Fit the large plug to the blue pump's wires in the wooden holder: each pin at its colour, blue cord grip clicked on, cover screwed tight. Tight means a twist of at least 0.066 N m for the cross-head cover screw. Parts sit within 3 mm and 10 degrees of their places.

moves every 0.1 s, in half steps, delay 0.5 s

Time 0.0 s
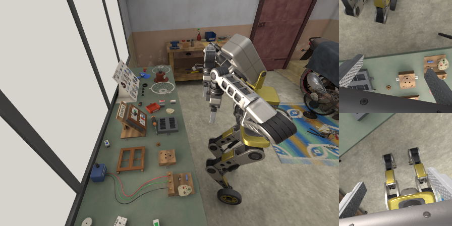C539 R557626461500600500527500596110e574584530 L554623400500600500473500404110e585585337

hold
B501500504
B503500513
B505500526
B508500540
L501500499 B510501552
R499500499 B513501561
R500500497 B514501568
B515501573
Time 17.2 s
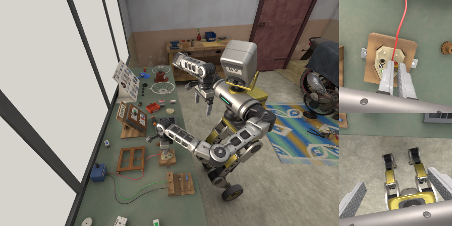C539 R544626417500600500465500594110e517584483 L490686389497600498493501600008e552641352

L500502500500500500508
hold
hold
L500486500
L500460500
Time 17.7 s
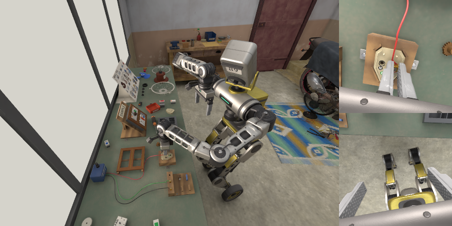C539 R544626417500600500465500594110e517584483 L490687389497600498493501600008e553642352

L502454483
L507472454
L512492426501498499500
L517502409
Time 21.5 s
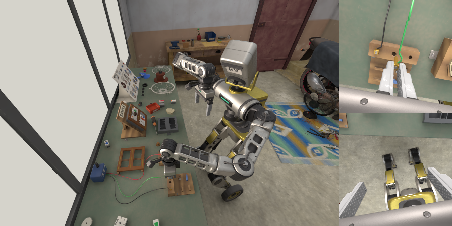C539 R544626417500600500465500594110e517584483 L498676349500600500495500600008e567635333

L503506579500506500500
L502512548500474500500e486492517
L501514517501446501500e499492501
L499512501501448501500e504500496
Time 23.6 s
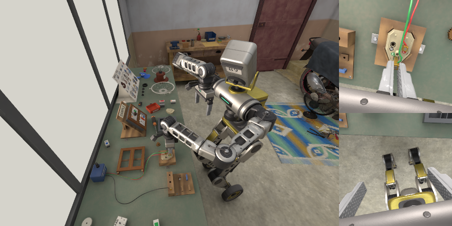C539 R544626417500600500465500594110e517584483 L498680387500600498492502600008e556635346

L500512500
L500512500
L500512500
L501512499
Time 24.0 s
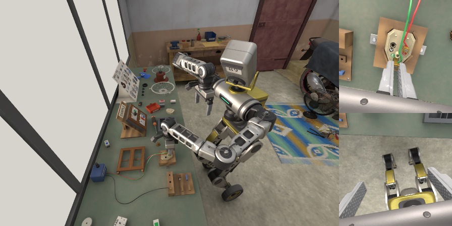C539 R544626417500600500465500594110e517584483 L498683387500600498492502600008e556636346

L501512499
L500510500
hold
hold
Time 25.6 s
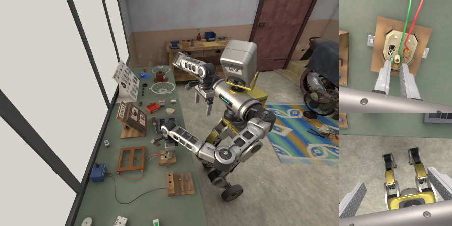C539 R544626417500600500465500594110e517584483 L498686387500600498492502600016e556638346

L497504404
L497504404
L497502404
L498502405
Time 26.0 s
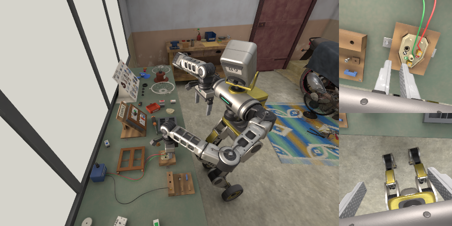C539 R544626417500600500465500594110e517584483 L498680377500600498492502600016e558635342

L500504409500502500500
L499506425
L497508451501500501500
L498510473
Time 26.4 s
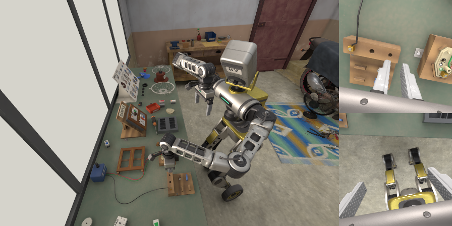C539 R544626417500600500465500594110e517584483 L498681357500600499492501600019e565634335

hold
hold
L500500500
hold
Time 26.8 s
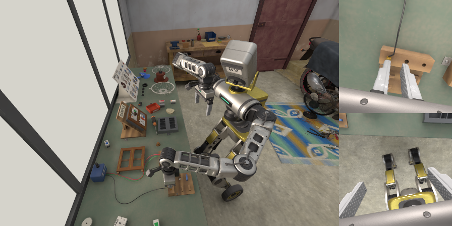C539 R544626417500600500465500594110e517584483 L498682339500600500493500600019e569634332

L500504500
L501514501
L501522501499498499500
L500524500
L500518500
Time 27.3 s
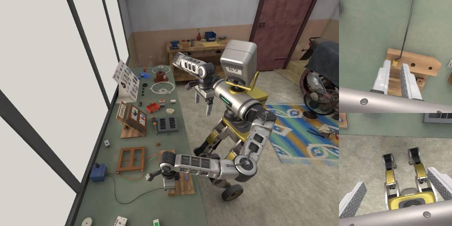C539 R544626417500600500465500594110e517584483 L498683337500600500493500600019e569634331

L500510500
hold
hold
L500500500500500500481
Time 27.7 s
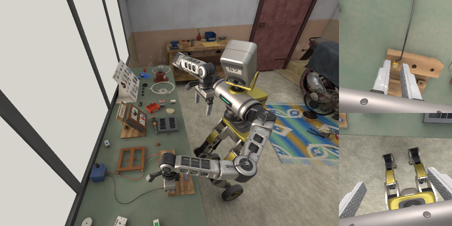C539 R544626417500600500465500594110e517584483 L498685337500600500492500600019e570635331

hold
hold
hold
hold
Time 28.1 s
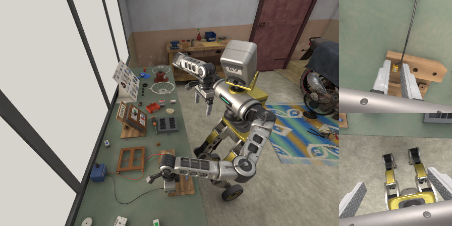C539 R544626417500600500465500594110e517584483 L498688337500600500492500600019e570636332

hold
L500484500
L500468500
L499452507
L498448517500502500500
L493460548500508500500
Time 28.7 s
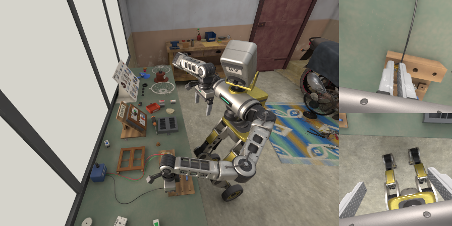C539 R544626417500600500465500594110e517584483 L498688337500600500492500600008e570636332

L490480575500512500500
L486494594500516500500
L486498597500516500500
L486500599501516499500
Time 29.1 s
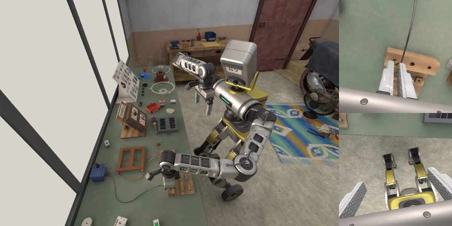C539 R544626417500600500465500594110e517584483 L498681338500600500492500600008e569634332

L486502599501516499500
L486502599500516500500
L487502595500512500500
L491508568500490500500
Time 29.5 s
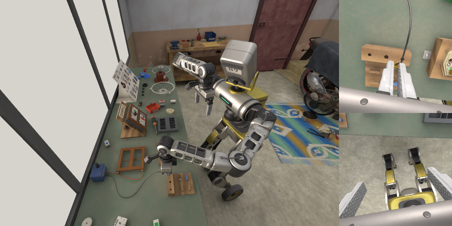C539 R544626417500600500465500594110e517584483 L495677354500600499502501600008e565632335

L494514538500470500500
L498516514501466501500
L499512504500474500500
hold
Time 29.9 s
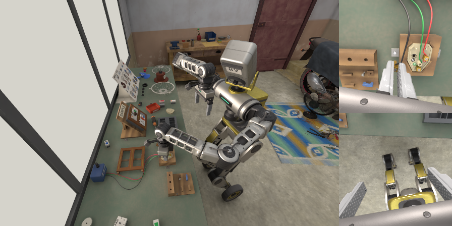C539 R544626417500600500465500594110e517584483 L492677375501600499513501599008e557632344

L500502500500496500500
hold
hold
hold
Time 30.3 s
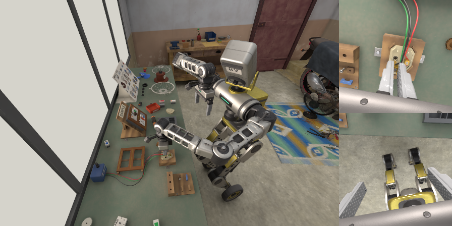C539 R544626417500600500465500594110e517584483 L491679383501600499497501600008e553633349

L500504500500500506500
L500508500500498508500
L500510500500498506500
L499512499
L499512499
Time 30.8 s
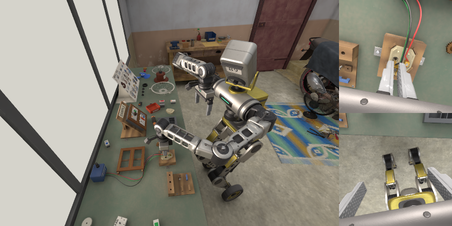C539 R544626417500600500465500594110e517584483 L491680383501600499491501600008e553634349

L501512499
L500512500
L500512500
L500512500
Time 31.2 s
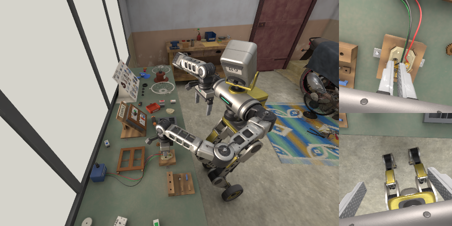C539 R544626417500600500465500594110e517584483 L491681383497600499490500600008e554635347

L500512500
L500512500
L500512500
L500508500
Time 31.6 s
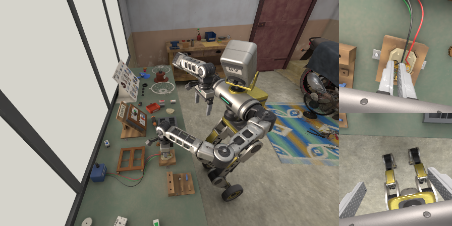C539 R544626417500600500465500594110e517584483 L490684383497600499490500600008e554636347

hold
hold
L500502500500500500510
L500502500500500500508
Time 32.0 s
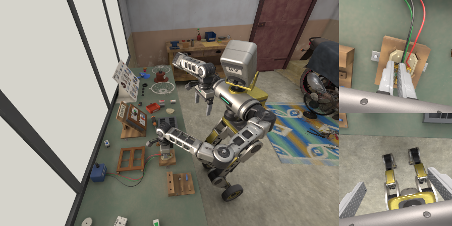C539 R544626417500600500465500594110e517584483 L490686383497600499490500600008e555637347

hold
hold
L500494500
L500470500
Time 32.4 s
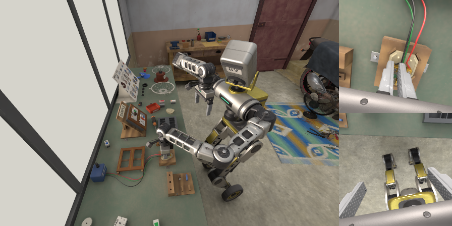C539 R544626417500600500465500594110e517584483 L490687383497600499490500600008e555638347

L505452494
L526464475500502500500
L547486453501504499500
L562498437500506497500
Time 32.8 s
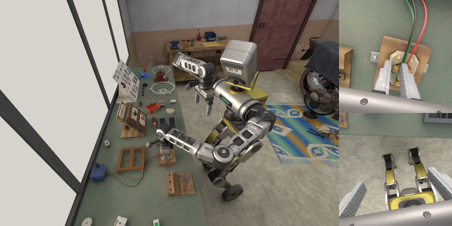C539 R544626417500600500465500594110e517584483 L490688383497600499490500600016e555638347

L571502430500508497519
L576504428500508497500
L573506428501506496510
L569514433501506496500
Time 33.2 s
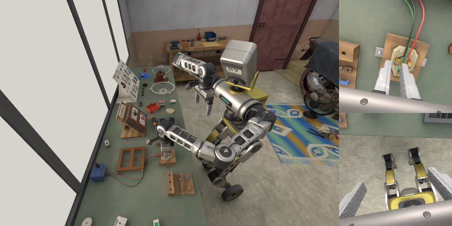C539 R544626417500600500465500594110e517584483 L493681381497600499491500600016e556635345

L559522443500506497500
L534530466
L511532488
hold
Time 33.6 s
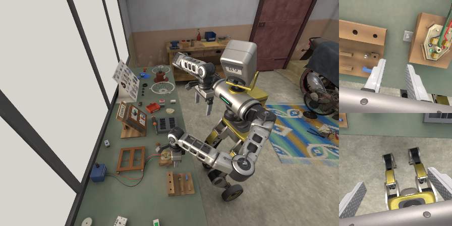C539 R544626417500600500465500594110e517584483 L508681367498600500496500600035e570636331

L500506500
hold
hold
L499510499
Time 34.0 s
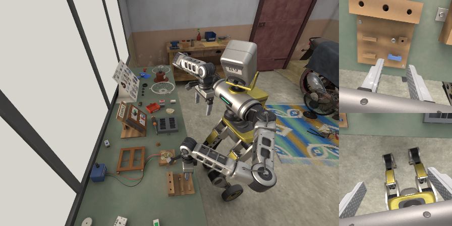C539 R544626417500600500465500594110e517584483 L520685355499600500499500600041e584637323

L499522499
L500528500
L501528501500498500500
L501526501
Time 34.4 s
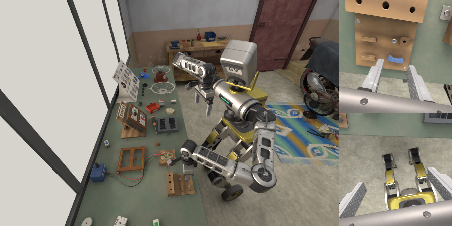C539 R544626417500600500465500594110e517584483 L520688355500600500500500600041e584638323

L499520501
L500512500
L500504500
hold
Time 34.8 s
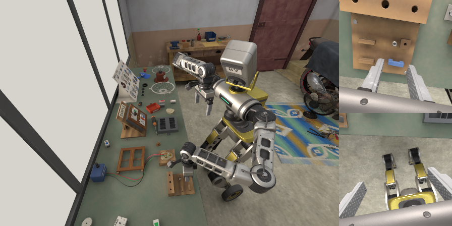C539 R544626417500600500465500594110e517584483 L520692355500600500499500600041e584640323

L500498500500500500460
hold
L500500500
hold
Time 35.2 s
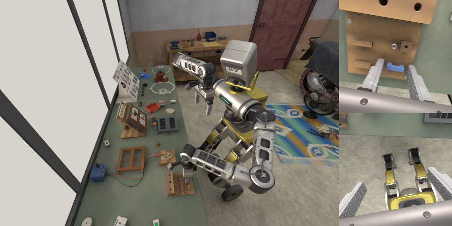C539 R544626417500600500465500594110e517584483 L520696355500600500499500600041e585641323

hold
hold
L500484500
L500464500
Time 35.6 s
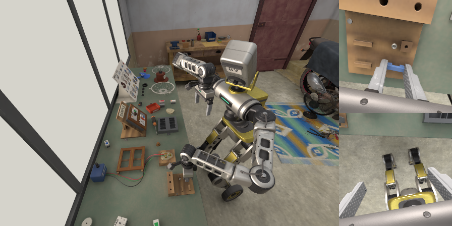C539 R544626417500600500465500594110e517584483 L520696355500600500499500600029e585641323

L497446503
L489438509
L468448528
L446466548500498500500
L430484566499496499500
L423496573500494500500
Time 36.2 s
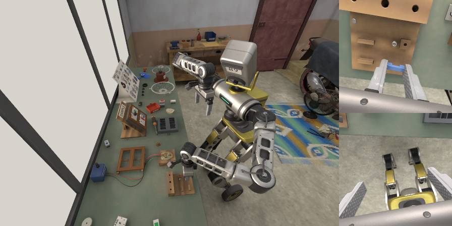C539 R544626417500600500465500594110e517584483 L520691355500600500499500600029e584640323

L422500575
L423500573500496500500
L426502570499496501500
L433504563500496503500
